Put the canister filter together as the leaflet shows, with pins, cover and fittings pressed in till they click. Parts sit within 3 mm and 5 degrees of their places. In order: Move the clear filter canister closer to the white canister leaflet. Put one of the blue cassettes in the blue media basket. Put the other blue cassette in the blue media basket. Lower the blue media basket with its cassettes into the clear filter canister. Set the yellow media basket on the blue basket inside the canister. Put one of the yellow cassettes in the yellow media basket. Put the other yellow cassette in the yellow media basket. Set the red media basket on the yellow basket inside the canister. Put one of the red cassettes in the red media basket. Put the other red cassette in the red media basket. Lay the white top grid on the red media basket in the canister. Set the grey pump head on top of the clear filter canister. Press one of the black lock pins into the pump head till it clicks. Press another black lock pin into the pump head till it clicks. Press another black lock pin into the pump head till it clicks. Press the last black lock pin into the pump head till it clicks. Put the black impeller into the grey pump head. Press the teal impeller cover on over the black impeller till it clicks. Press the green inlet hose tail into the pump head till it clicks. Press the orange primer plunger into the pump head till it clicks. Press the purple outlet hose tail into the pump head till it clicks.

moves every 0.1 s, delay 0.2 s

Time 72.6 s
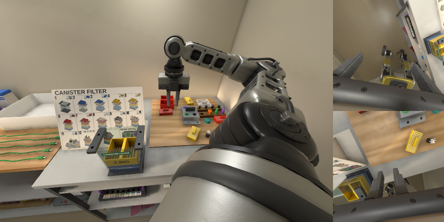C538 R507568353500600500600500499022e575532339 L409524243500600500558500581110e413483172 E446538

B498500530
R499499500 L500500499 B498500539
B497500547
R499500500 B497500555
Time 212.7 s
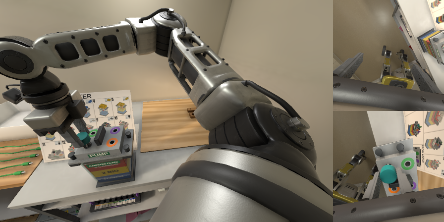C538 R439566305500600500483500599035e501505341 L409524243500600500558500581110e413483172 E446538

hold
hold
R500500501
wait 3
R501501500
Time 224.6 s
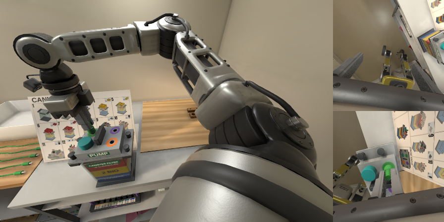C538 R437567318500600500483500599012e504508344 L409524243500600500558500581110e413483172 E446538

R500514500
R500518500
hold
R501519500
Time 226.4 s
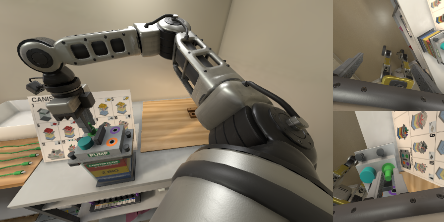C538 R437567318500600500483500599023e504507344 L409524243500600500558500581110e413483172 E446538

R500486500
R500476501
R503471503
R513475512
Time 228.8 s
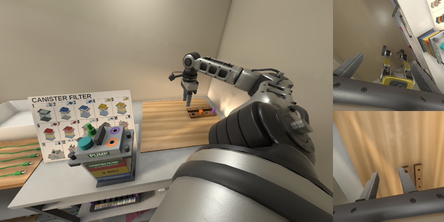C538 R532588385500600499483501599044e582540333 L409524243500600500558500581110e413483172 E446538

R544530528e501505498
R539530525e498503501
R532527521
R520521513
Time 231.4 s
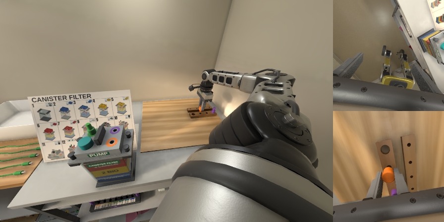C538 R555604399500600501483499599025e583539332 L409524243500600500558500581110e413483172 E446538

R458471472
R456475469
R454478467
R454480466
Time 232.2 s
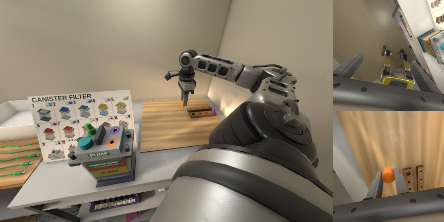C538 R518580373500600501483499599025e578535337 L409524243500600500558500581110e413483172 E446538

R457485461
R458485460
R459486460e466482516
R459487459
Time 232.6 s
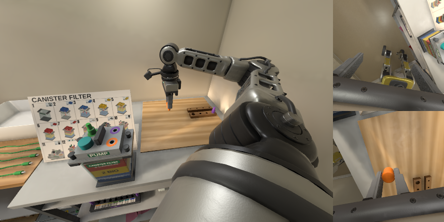C538 R498573356500600501483499599025e566530345 L409524243500600500558500581110e413483172 E446538

R460487458
R460490456
R461490456
R462491456e449478503
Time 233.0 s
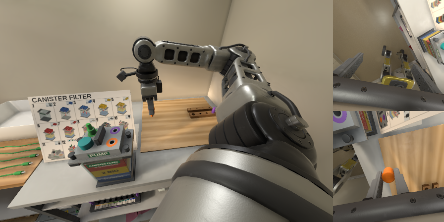C538 R481567337500600501483499599025e548521351 L409524243500600500558500581110e413483172 E446538

R463492456e447478498
R466495459e451482495
R471498466
R481502477
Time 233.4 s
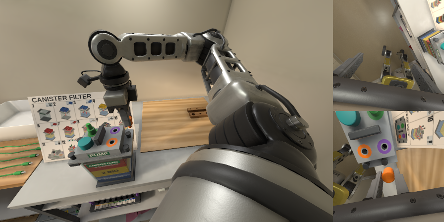C538 R464563317501600501483499599025e525512351 L409524243500600500558500581110e413483172 E446538

R490505487
R496504495
R499501499
hold
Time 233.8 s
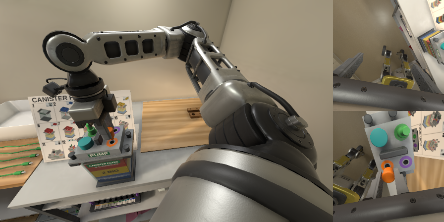C538 R457564308500600500483500599025e516511349 L409524243500600500558500581110e413483172 E446538

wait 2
R500501500
R500503500
R500507500
R500511501
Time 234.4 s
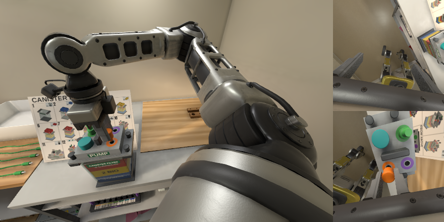C538 R457565308500600500483500599025e516511349 L409524243500600500558500581110e413483172 E446538

R500513501
R500513500
R500511499
R500510500
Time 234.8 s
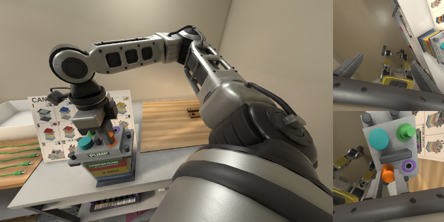C538 R457570308500600500483500599025e516514350 L409524243500600500558500581110e413483172 E446538

R500514500
R500517500499500499500
R500517500
hold
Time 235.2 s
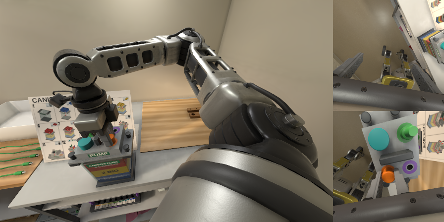C538 R456571309499600500483499599025e515514350 L409524243500600500558500581110e413483173 E446538

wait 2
R500509500
R500502500499500499512
R500500500
hold
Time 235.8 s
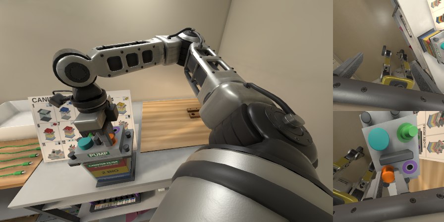C538 R457571308500600500483500599037e516514350 L409524243500600500558500581110e413483172 E446538

hold
R500498500
R500493500
R500486501e502491498
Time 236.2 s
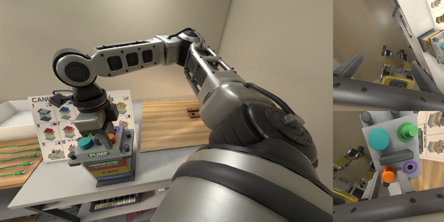C538 R457570308500600500483500599037e516514350 L409524243500600500558500581110e413483172 E446538

R503479504500501500500e507488498
R508476509500502500500
R518484521500505500500
R529495532500509500495
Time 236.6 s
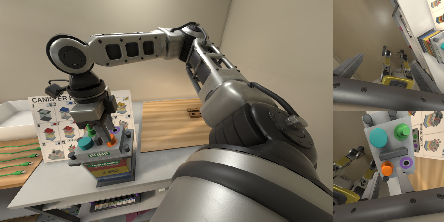C538 R459562310500600500485500599037e519510349 L409524243500600500558500581110e413483172 E446538

R537505539500514500500
R541511542500517499500
R542515542500518499500
R543517541501518500500
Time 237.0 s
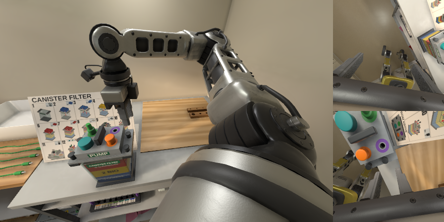C538 R473563327500600499504501600032e541517351 L409524243500600500558500581110e413483172 E446538

R544517541501518500500
R544517539500518499500
R545517538500518499500
R545517538501518500500
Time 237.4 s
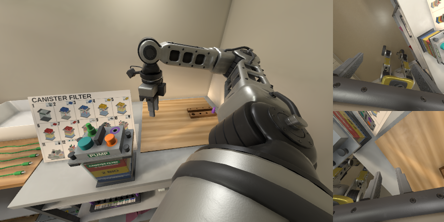C538 R493570345500600499532501595032e564528346 L409524243500600500558500581110e413483172 E446538

R546516538501518500500
R547515537500518499500e527518477
R548515535500518499500
R548515535501518500500
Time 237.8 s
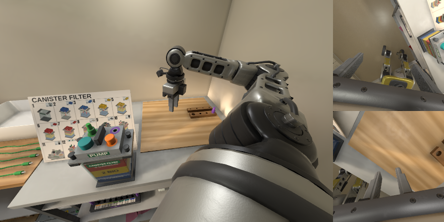C538 R513578361500600499557501582032e579536336 L409524243500600500558500581110e413483172 E446538

R549515534501518500500
R549514534500518499500
R550514534500518499500e508505490
R549515533501518500500e505506493
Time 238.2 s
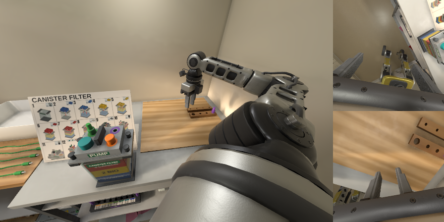C538 R535584376500600499577501564032e587540328 L409524243500600500558500581110e413483172 E446538

R549515532501518500500e503505495
R550516532501518499500
R550517532501518500500
R548518531501517500500
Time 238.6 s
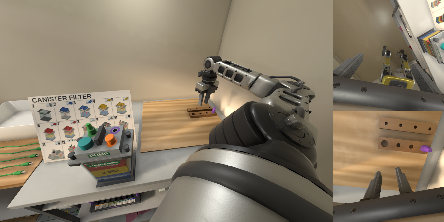C538 R558591390500600499592501540032e588542326 L409524243500600500558500581110e413483172 E446538

R543520528501514499500
R535520523501510499500
R522517516501506500500
R510512509501503500500
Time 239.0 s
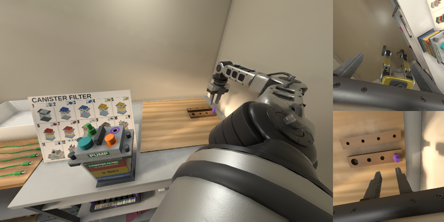C538 R577600402500600499598500519032e584540331 L409524243500600500558500581110e413483172 E446538

R502506504
hold
R499500501
hold
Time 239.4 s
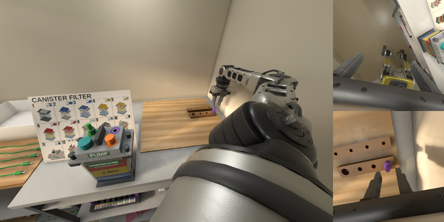C538 R580604404500600500599500517032e583539333 L409524243500600500558500581110e413483172 E446538

R499501501
R499504500
R500509500
R500515500
R499519500e497504502
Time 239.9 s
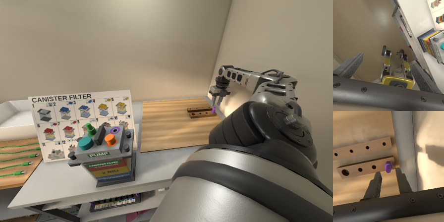C538 R580606404500600500599500517032e582539333 L409524243500600500558500581110e413483172 E446538

R499517500
R500511500500500500468
R500505500
R500502500
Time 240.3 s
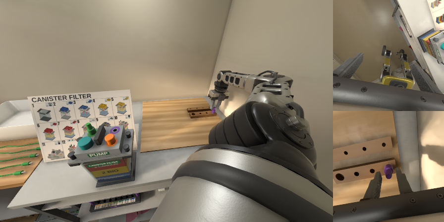C538 R580612404500600500599500517027e581540334 L409524243500600500558500581110e413483172 E446538

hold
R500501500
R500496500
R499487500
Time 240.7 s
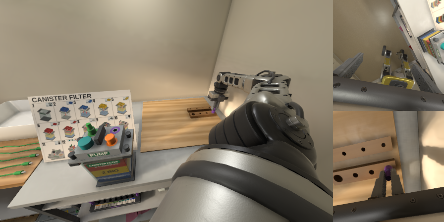C538 R580612404500600500599500517012e581540334 L409524243500600500558500581110e413483173 E446538

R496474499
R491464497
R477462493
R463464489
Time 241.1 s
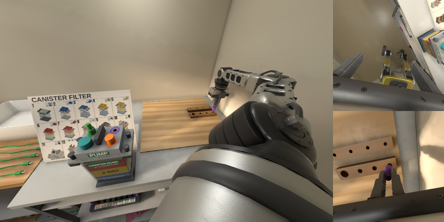C538 R578602404500600500599500517014e583539332 L409524243500600500558500581110e413483172 E446538

R453469485
R449475483
R447480481e496501504
R446482479e494501506
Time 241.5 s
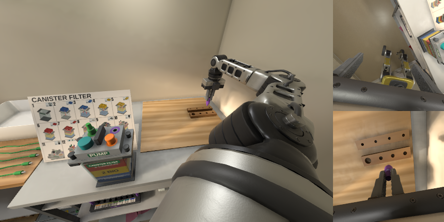C538 R559588398501600500599499517012e585539330 L409524243500600500558500581110e413483172 E446538

R446484478
R446485476
R446486475
R447487474
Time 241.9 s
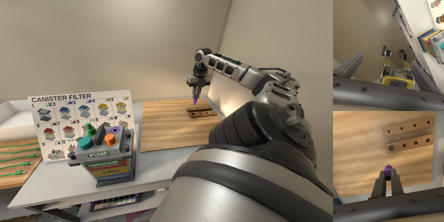C538 R535581388500600500599499517012e581538334 L409524243500600500558500581110e413483172 E446538

R448487472
R449487470
R450487468
R452487467
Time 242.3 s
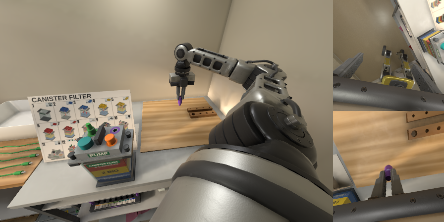C538 R512575375500600500599500517012e574533340 L409524243500600500558500581110e413483172 E446538

R453486465
R454486464e469482514
R456486462e466480513
R457486461e464479511
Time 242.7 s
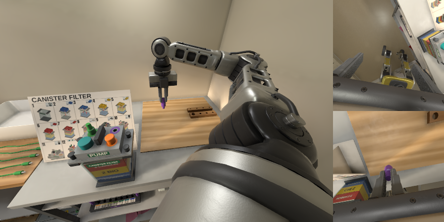C538 R491569360500600500599500517012e561527347 L409524243500600500558500581110e413483172 E446538

R458487460e461480509
R459487459e458480506
R460488457e456480503
R461489457e455481500
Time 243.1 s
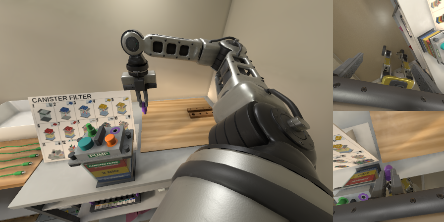C538 R473563342501600500599499517012e543518351 L409525243500600500558500581110e413483172 E446538

R466492460e458484497
R472497466e464488495
R481501477
R489504487
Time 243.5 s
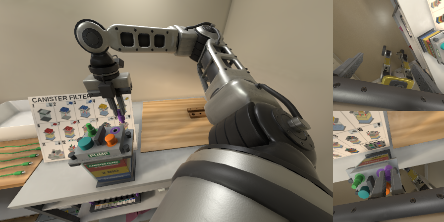C538 R458559324501600500599499517012e525510350 L409524243500600500558500581110e413483172 E446538

R496504495
hold
hold
hold
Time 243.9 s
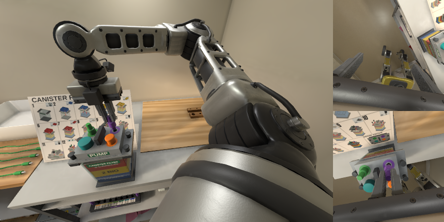C538 R455561321500600500599500517012e521510349 L409524243500600500558500581110e413483172 E446538

R500501501
R500503501
R500507501
R500511500
R501513500
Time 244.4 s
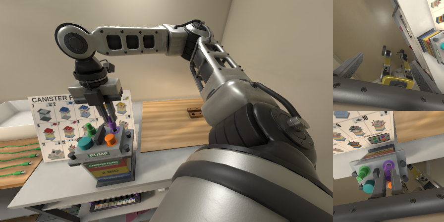C538 R455562321500600500599500517012e521511350 L409524243500600500558500581110e413483172 E446538

R501513500
R500513500
R500514500
R500519500
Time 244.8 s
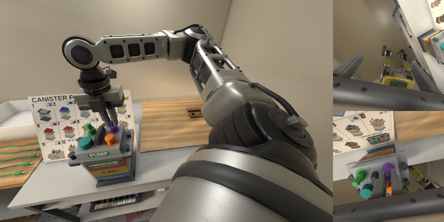C538 R455566321499600500599501517012e521513350 L409524243500600500558500581110e413483173 E446538

R500523500
R500523501
R500523500
hold
